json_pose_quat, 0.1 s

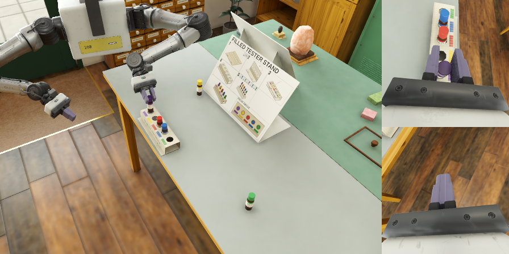R 492 -190 64, 63 61 -48, 70 -71 0, 0. L 553 141 129, 86 12 -50, 14 -99 0, 22. Base. Camera 1552 -25 986, -66 23 -72, 32 95 1
{"right": {"position": [0.492, -0.190, 0.064], "rotation": [0.193, -0.798, -0.325, -0.470], "gripper": 0.000}, "left": {"position": [0.553, 0.141, 0.129], "rotation": [0.035, -0.864, -0.059, -0.499], "gripper": 0.022}, "base": [0.000, 0.000, 0.000]}

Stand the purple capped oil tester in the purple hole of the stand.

{"left": {"position": [0.553, 0.141, 0.115], "rotation": [0.035, -0.864, -0.058, -0.499], "gripper": 0.000}}
